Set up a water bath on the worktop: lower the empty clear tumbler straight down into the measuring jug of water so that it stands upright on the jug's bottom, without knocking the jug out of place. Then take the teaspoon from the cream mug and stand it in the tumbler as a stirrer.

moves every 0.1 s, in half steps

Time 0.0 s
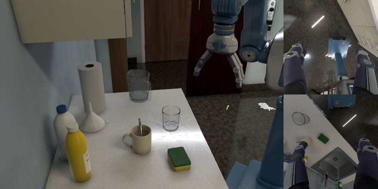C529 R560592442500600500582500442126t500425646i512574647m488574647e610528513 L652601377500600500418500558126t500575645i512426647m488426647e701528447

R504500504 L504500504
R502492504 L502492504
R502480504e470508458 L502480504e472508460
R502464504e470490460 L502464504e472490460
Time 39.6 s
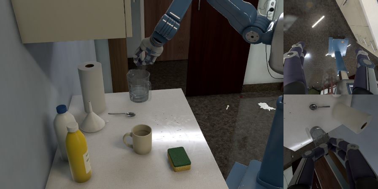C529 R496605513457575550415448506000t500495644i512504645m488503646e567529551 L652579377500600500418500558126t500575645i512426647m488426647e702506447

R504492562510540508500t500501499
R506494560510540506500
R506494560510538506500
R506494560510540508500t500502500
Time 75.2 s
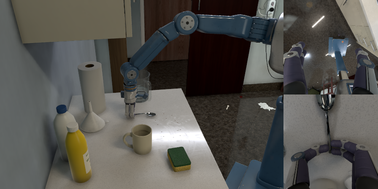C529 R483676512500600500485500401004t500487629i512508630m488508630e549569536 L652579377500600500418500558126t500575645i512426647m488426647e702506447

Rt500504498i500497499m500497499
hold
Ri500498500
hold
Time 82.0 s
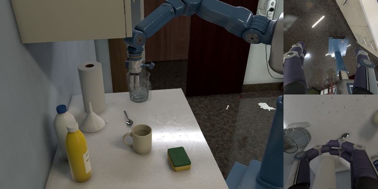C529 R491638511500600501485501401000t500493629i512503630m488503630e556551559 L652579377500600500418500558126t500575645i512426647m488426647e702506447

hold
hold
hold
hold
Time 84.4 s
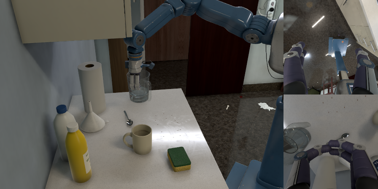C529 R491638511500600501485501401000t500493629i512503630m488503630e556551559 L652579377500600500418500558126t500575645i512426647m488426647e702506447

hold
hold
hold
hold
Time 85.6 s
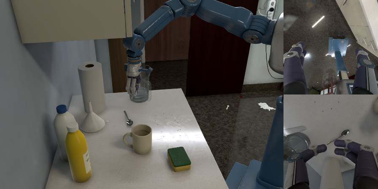C529 R489642510499600499465499407019t500481630i512517630m488517630e555552557 L652579377500600500418500558126t500575645i512426647m488426647e702506447

R496524504498540502500
R496524504498542504500
R496524504498542504500t500499500
R496524504496540504500
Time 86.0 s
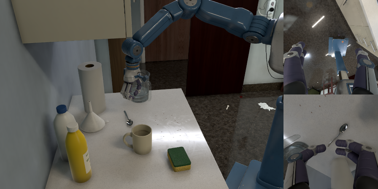C529 R486649508496600498440496420022t500480630i512519630m488519631e553553551 L652579377500600500418500558126t500575645i512426647m488426647e702506447

R496524504496540504500
R496522506498540504500
R496522504498542502500
R494522504498542504500
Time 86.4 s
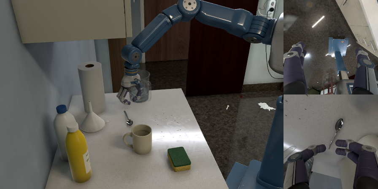C529 R483654507494600497420494441022t500480630i512519630m488519631e552555546 L652579377500600500418500558126t500575645i512426647m488426647e702506447

R494522502498540504500
R496522502496540504500
R498520504496536504500
R498516506498530502500
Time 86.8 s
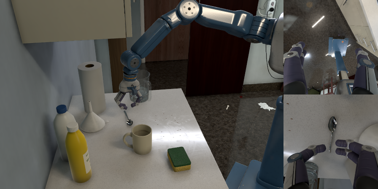C529 R480660505491600497407490464022t500480630i512519630m488519631e551558541 L652579377500600500418500558126t500575645i512426647m488426647e702506447

R500510508500522502500
R504504508500514502500
R506496510500508502500
hold
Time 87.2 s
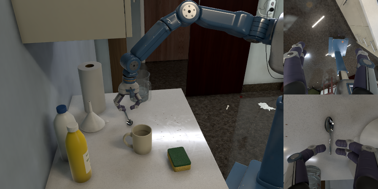C529 R479662504490599497405490472022t500480630i512519630m488519631e550560539 L652579377500600500418500558126t500575645i512426647m488426647e702506447

hold
R508494512
hold
hold
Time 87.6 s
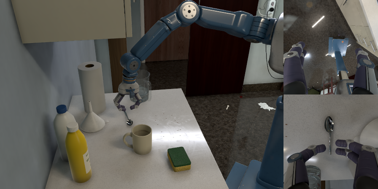C529 R479662505490599497404489472022t500480630i512519630m488519631e550560539 L652579377500600500418500558126t500575645i512426647m488426647e702506447

hold
hold
hold
hold
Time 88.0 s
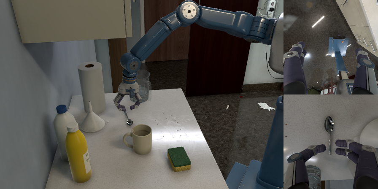C529 R479662505490599497405489472022t500480630i512519630m488519631e550560539 L652579377500600500418500558126t500575645i512426647m488426647e702506447

hold
hold
hold
hold
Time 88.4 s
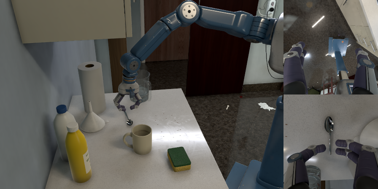C529 R479662504490599497405489472022t500480630i512519630m488519631e550560539 L652579377500600500418500558126t500575645i512426647m488426647e702506447

hold
hold
hold
hold
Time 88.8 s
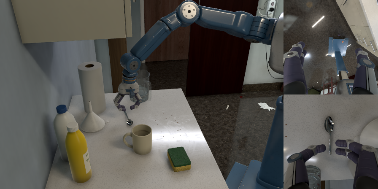C529 R479662505490599497405489472022t500480630i512519630m488519631e550560539 L652579377500600500418500558126t500575645i512426647m488426647e702506447

hold
hold
hold
hold
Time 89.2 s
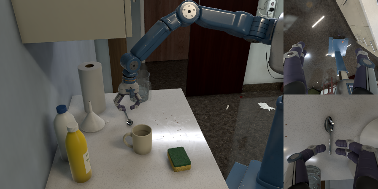C529 R479662505490599497405489472022t500480630i512519630m488519631e550560539 L652579377500600500418500558126t500575645i512426647m488426647e702506447

hold
hold
hold
hold
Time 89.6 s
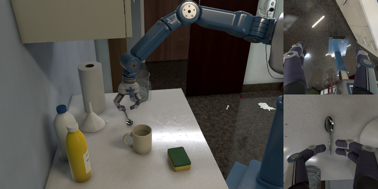C529 R479662504490599497405489472022t500480630i512519630m488519631e550560539 L652579377500600500418500558126t500575645i512426647m488426647e702506447

hold
hold
hold
hold
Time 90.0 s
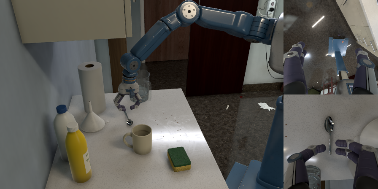C529 R479662504490599497405489472022t500480630i512519630m488519631e550560539 L652579377500600500418500558126t500575645i512426647m488426647e702506447

hold
hold
hold
hold
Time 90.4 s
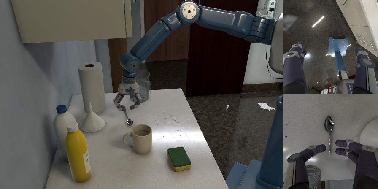C529 R479662504490599497405489472022t500480630i512519630m488519631e550560539 L652579377500600500418500558126t500575645i512426647m488426647e702506447

hold
hold
hold
hold
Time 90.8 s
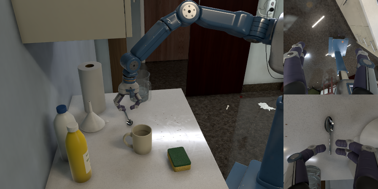C529 R479662504490599497405489472022t500480630i512519630m488519631e550560539 L652579377500600500418500558126t500575645i512426647m488426647e702506447

hold
R508502510
R506514510
R504526508
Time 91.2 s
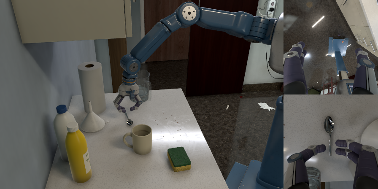C529 R479665504490599497404489472022t500480630i512519630m488519631e550561538 L652579377500600500418500558126t500575645i512426647m488426647e702506447

R504532508
R504530508
R506524510
R508516510
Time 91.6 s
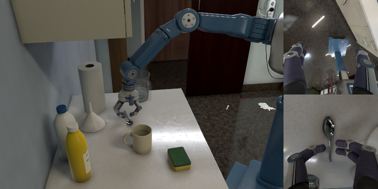C529 R478672504490599497404490472022t500480630i512519630m488519631e549566533 L652579377500600500418500558126t500575645i512426647m488426647e702506447

R508510512
R508504512
hold
hold
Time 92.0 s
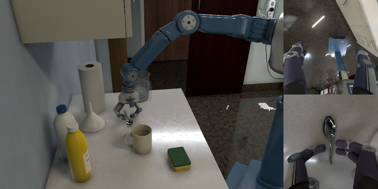C529 R479674504490599497404490472022t500480630i512519630m488519631e549567532 L652579377500600500418500558126t500575645i512426647m488426647e702506447

hold
hold
Rt500506500i500495500m500495500
hold
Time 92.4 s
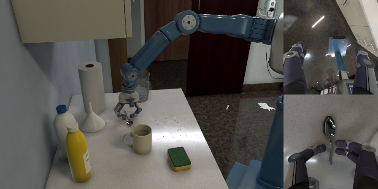C529 R479674504490599497404490472020t500481630i512518631m488518631e549567532 L652579377500600500418500558126t500575645i512426647m488426647e702506447

Ri500495500m500495500
Rt500503500i500495500m500495500
Rt500503500i500495500m500495500
Ri500495500m500495500
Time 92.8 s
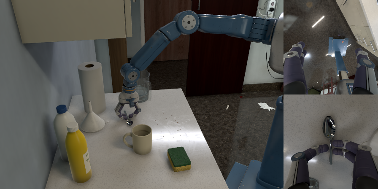C529 R479674504490599497404490472007t500487630i512511631m488511631e549567532 L652579377500600500418500558126t500575645i512426647m488426647e702506447

Rt500504500i500495500m500495500
Rt500504500i500495500m500495500
Rt500504500i500495500m500495500
Rt500500499i500500499m500499499
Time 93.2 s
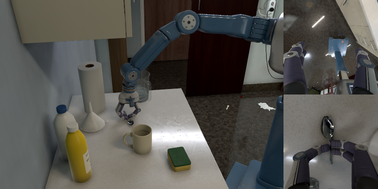C529 R479673504490599497404489472000t500490631i512507631m488507632e549567532 L652579377500600500418500558126t500575645i512426647m488426647e702506447

Rt500502497i500499498m500498498
Ri500498498
R506494510
Rt500502499m500498499
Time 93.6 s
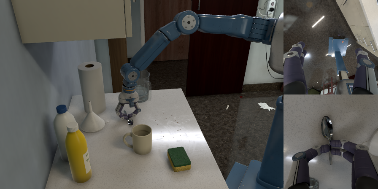C529 R478674504490599497404490472000t500490628i512507630m488507630e549567532 L652579377500600500418500558126t500575645i512426647m488426647e702506447

hold
hold
hold
hold
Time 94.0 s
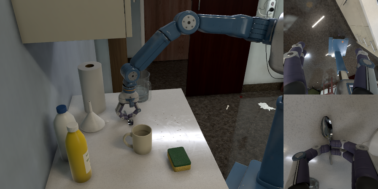C529 R479674504490599497404490472000t500490628i512507630m488507631e549567532 L652579377500600500418500558126t500575645i512426647m488426647e702506447

hold
hold
hold
hold
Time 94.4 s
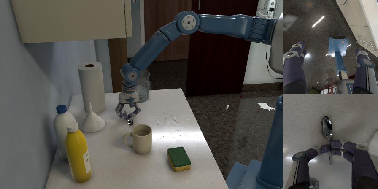C529 R479674504490599497404490472000t500490628i512507630m488507631e549567532 L652579377500600500418500558126t500575645i512426647m488426647e702506447

hold
hold
hold
Rt500502500i500497499m500497498
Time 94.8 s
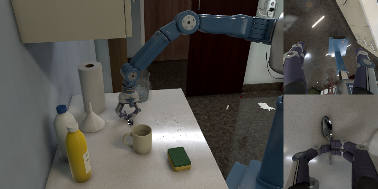C529 R479674504490599497404490472000t500490628i512507630m488507631e549567532 L652579377500600500418500558126t500575645i512426647m488426647e702506447

hold
R508490510
R508482510
R508474512
